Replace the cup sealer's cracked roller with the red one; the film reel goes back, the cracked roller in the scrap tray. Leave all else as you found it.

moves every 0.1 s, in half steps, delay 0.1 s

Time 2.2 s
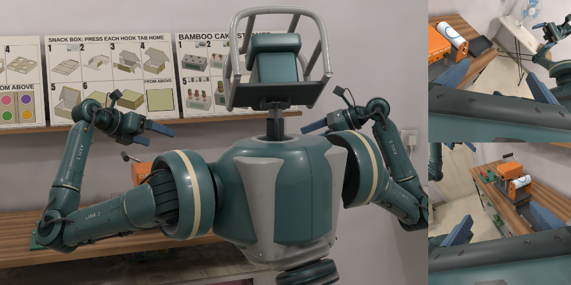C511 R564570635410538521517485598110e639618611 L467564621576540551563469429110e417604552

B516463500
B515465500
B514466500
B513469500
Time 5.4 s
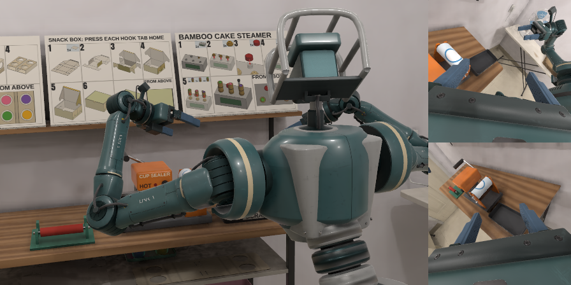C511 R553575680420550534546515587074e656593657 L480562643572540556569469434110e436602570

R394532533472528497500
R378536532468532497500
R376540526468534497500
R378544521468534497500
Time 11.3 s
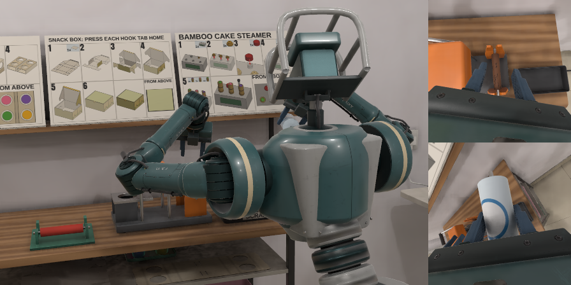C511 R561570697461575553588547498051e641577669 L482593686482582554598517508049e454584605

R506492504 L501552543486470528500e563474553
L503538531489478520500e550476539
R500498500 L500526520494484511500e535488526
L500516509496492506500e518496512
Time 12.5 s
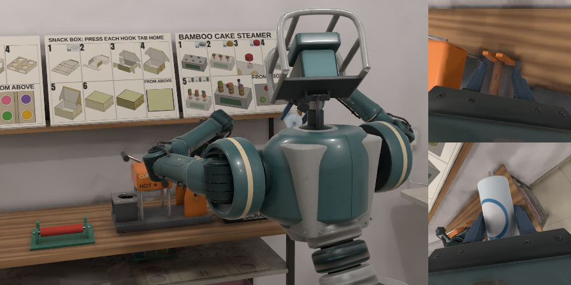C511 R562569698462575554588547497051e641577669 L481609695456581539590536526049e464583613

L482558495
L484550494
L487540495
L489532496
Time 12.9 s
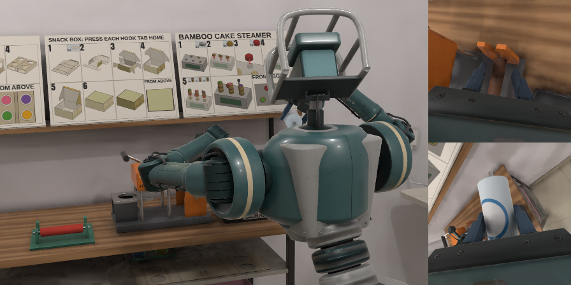C511 R562569698462575554588547497051e641577669 L478620694456581540590536526049e461589610

L493518499
hold
hold
L500500500500500500460
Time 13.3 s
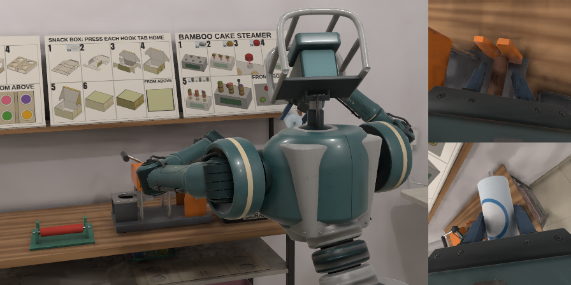C511 R562569698462575554588547497051e641577669 L477622694456581540590536526049e461590609

L500500500500500500460
L500500500500500500460
L500498500500500500465
hold
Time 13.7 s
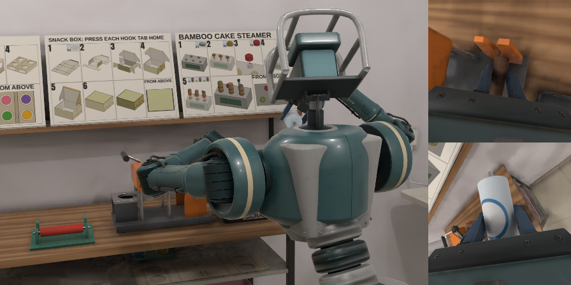C511 R562569698462575554588547497051e641577669 L477622694456581540590536526026e461590609

L502500499
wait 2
L502482499
L502464499
L500440500
L500430500
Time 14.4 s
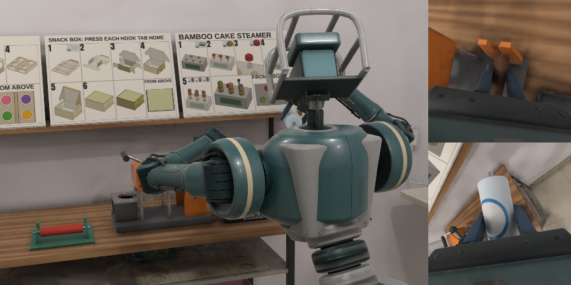C511 R562569698462575554588547497051e641577669 L477618694456581540590536526025e461587610

L500416500
L504416500500502500500
L529428501499510498500
L562452501498522495500
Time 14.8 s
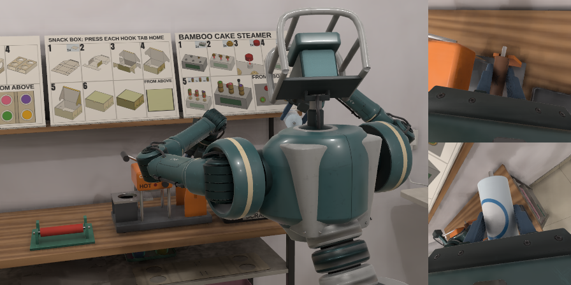C511 R562569698462575554588547497051e641577669 L478601694457581540590535525025e462578612

L595498502497534493500
L616538501498544490500
L622564499494548487500e522550510
L619564498494552485500
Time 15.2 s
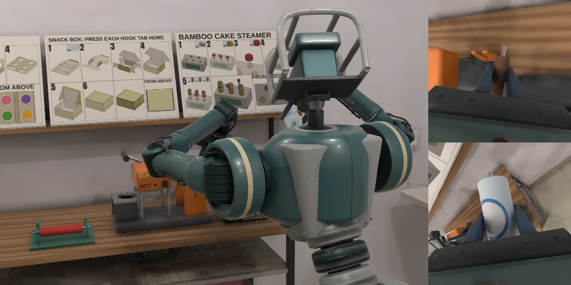C511 R562569698462575554588547497051e641577669 L498603694473584548595530500025e466582614

L610560497494552485500
L601556497494554485500
L583548496492554486500
L570538495492552486500
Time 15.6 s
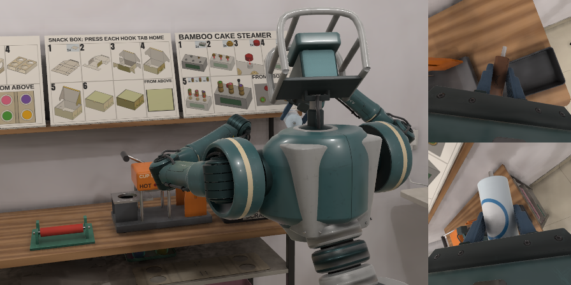C511 R562569698462575554588547497051e641577669 L520615694500588548591520463025e470590615

L559526494494552485500
L548522494494552487500
L541518493494552487500
L535516491494552487500
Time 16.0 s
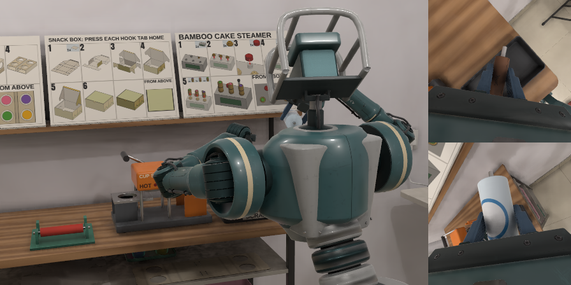C511 R562569698462575554588547497051e641577669 L532621693525589539571510431025e473594615

L531510491494548487500
L525506491495544489500
L517504495496532491500
L509502496498520495500
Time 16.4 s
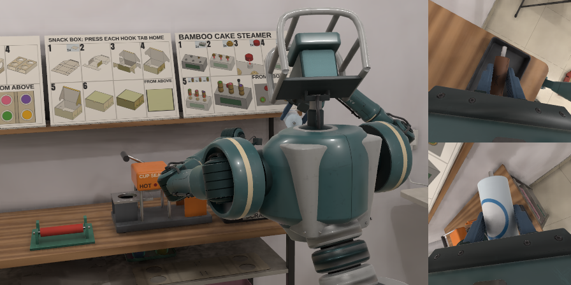C511 R562569698462575554588547497051e641577669 L538624691543587523545501411025e476596616

L504502498499510498500
L502500499
hold
hold
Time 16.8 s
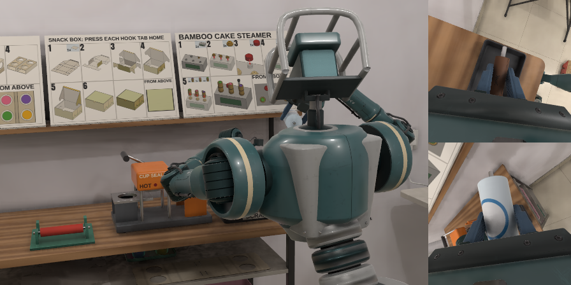C511 R562569698462575554588547497051e641577669 L539624691546586520539500408025e477596617

L496510502
L495522504
L493540505498500501500
L495548504
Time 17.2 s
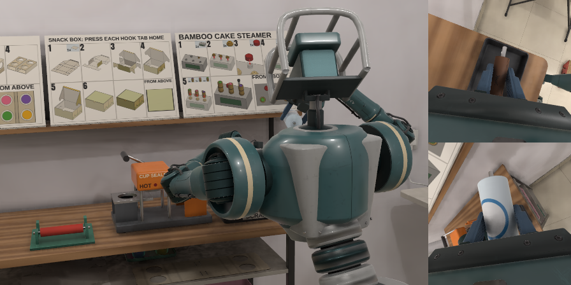C511 R562569698462575554588547497051e641577669 L538628691546586520539500408025e477598616

L496550502
L498544501
L499536498
L499526498500500500517
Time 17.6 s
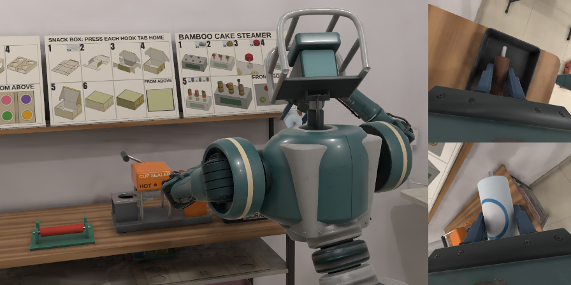C511 R562569698462575554588547497051e641577669 L538638692546587519539500408025e478602615

L500512500
hold
L500500500
hold
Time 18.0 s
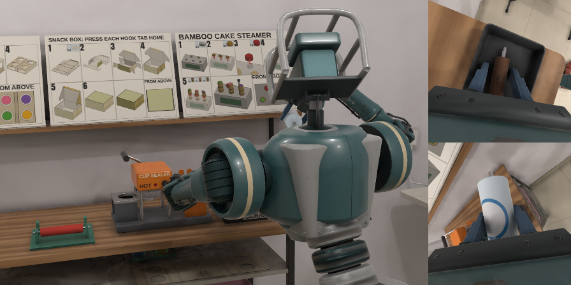C511 R562569698462575554588547497051e641577669 L537640692546587519539500408042e478603615

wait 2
L500484500
L500466500
L499438498
L492420492502500504505e492470508
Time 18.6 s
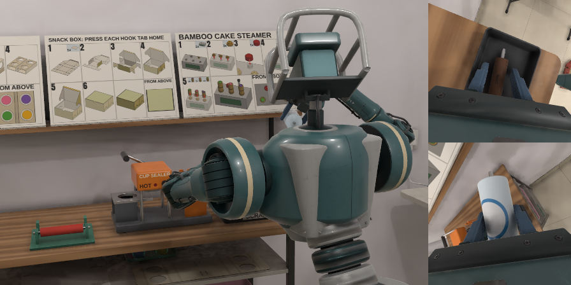C511 R562569698462575554588547497051e641577669 L537633692546587519539499408042e477600616

L470422472500502511500e473468499
L445440445498504521500
L422468421497504528497
L409492407495504533500
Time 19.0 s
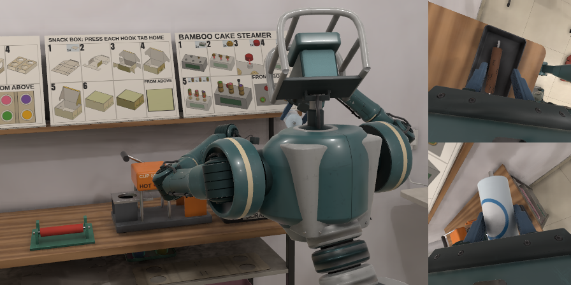C511 R562569698462575554588547497051e641577669 L528620682535592519538504407044e467594613

L402506401494506536500
L405506402494506536500
L403506403495504533500
L399506405495504533500
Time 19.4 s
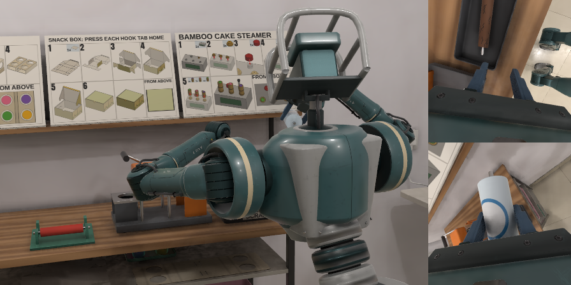C511 R562569698462575554588547497051e641577669 L508621662512598516533511406044e452591601

L395506406492504532500e434468429
L396506408491502530500e436448423
L393506411492500526500e441452415
L390508415493498523500e448472407
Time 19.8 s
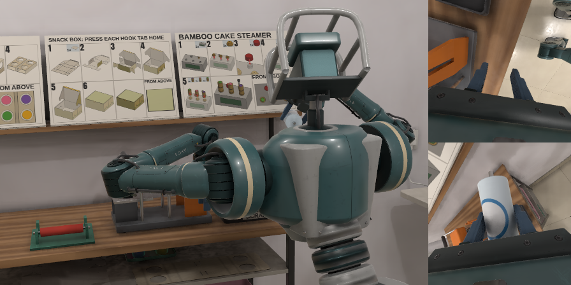C511 R562569698462575554588547497051e641577669 L486622643492599512529514405044e438583585

L387508423492498521500e455482404
L384508431491496519500
L376504447491496519500
L372502462491496519500
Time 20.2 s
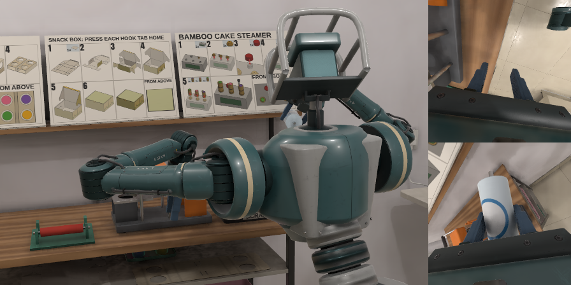C511 R562569698462575554588547497051e641577669 L462623629478597506530513405044e431580566

L368502477493496518500
L368500488493498518500
L365498496494500520500
L366496502494500520500
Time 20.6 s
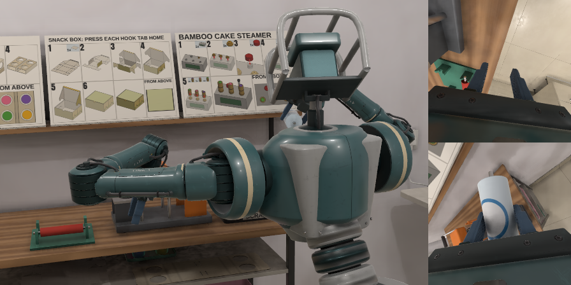C511 R562569698462575554588547497051e641577669 L434623626465594501530512405044e429579555

L365498507494500520500
L367496510495500519500
L367496515495500519500
L369494516495500519500
